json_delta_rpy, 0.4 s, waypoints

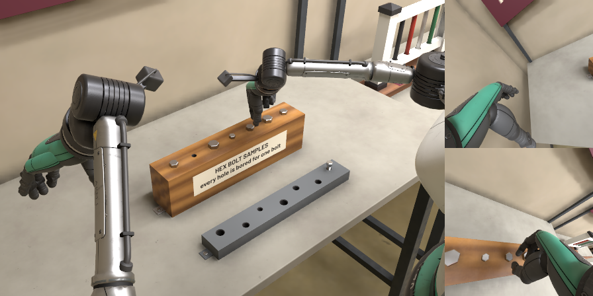R 572 -438 145, -1 0 -100, 60 -80 0, 4, tips 16 34 122, 16 63 124, 6 44 71, -10 40 63, -21 39 57. L 578 144 354, 0 0 -100, -100 0 0, 96, tips 15 12 123, 21 -106 124, 4 -106 125, -13 -107 122, -28 -104 102. Base. Camera 132 515 837, 39 -70 -60, -88 -48 -1

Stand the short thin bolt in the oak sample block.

{"right": {"position": {"x": -150.7, "y": -32.7, "z": -8.9}, "grip": 0.15, "thumb": {"thumb_x": -0.7, "thumb_y": -8.3, "thumb_z": 2.7}, "index": {"index_x": -0.9, "index_y": 4.5, "index_z": 1.6}, "middle": {"middle_x": 0.1, "middle_y": 0.1, "middle_z": 3.4}, "ring": {"ring_x": -0.1, "ring_y": 0.2, "ring_z": 2.9}, "little": {"little_x": -0.2, "little_y": 0.0, "little_z": 2.7}}, "left": {"position": {"x": -0.8, "y": -0.3, "z": 0.5}, "rotation": {"roll": 0.0, "pitch": -0.1, "yaw": 0.0}}, "base": {"forward": 0.0, "left": 0.1, "turn_left": 0.0}}
